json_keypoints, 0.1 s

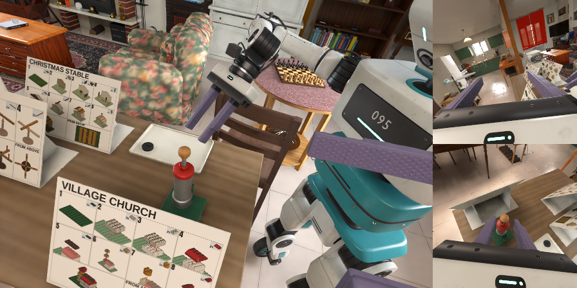R 516 -135 356, 59 27 -76, 42 -91 0, 50. L 494 238 609, 88 -47 -7, -47 -86 -19, 128. Base. Camera 610 307 727, -24 -70 -67, -97 21 13
{"right": {"points": [444.7, -167.3, 446.9, 500.8, -102.8, 355.7, 530.3, -166.5, 355.9]}, "left": {"points": [387.9, 294.6, 616.9, 458.7, 174.7, 594.5, 528.6, 302.1, 622.7]}, "base": [0.0, 0.0, 0.000]}

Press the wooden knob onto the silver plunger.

{"right": {"points": [427.2, -175.4, 473.2, 483.0, -111.0, 381.7, 512.6, -174.7, 381.9]}, "left": {"points": [387.9, 294.4, 616.9, 458.7, 174.6, 594.4, 528.5, 302.0, 622.6]}}
